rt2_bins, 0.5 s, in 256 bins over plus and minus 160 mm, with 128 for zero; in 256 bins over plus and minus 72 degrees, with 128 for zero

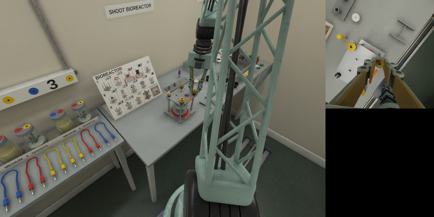R 456 -481 192, 0 0 -100, -89 -45 0, 25. Base. Camera 41 155 738, 54 -48 -69, -67 -74 0

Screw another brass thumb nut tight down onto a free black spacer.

0 128 128 126 128 128 128 223 128 128 128
